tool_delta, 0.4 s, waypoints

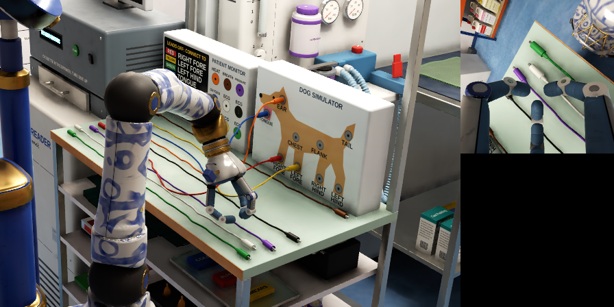R 64 791 1450, 37 85 -37, -58 52 63, 22, tips 0 -19 132, 16 9 133, -16 9 132. Base. Camera 842, 2 40 92, 100 -5 0

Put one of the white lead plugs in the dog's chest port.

R505503549498506505501i500500500m500500500 B500500500
